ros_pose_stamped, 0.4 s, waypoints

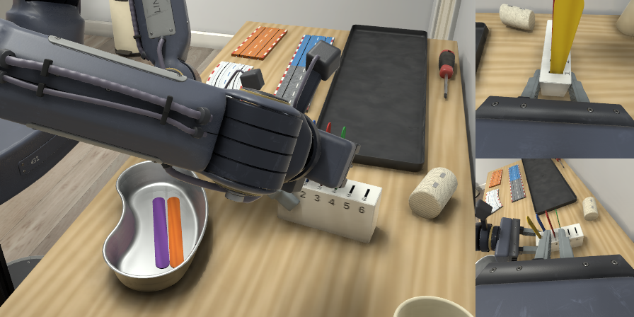R 623 -124 156, 15 85 -51, 96 -24 -11, 12. L 585 -57 41, 82 -12 -56, -14 -99 0, 44. Camera 687 -674 494, -24 80 -54, 96 29 0
right_pose: {position: {x: 0.6229, y: -0.1240, z: 0.1557}, orientation: {x: -0.700, y: -0.512, z: -0.359, w: 0.344}}
right_gripper: {position: 0.0123}
left_pose: {position: {x: 0.5849, y: -0.0567, z: 0.0408}, orientation: {x: 0.881, y: -0.064, z: 0.467, w: 0.032}}
left_gripper: {position: 0.0435}

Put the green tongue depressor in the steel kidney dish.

right_pose: {position: {x: 0.6380, y: -0.0967, z: 0.1548}, orientation: {x: -0.653, y: -0.568, z: -0.379, w: 0.328}}
left_pose: {position: {x: 0.5850, y: -0.0567, z: 0.0409}, orientation: {x: 0.881, y: -0.064, z: 0.467, w: 0.032}}
left_gripper: {position: 0.0336}
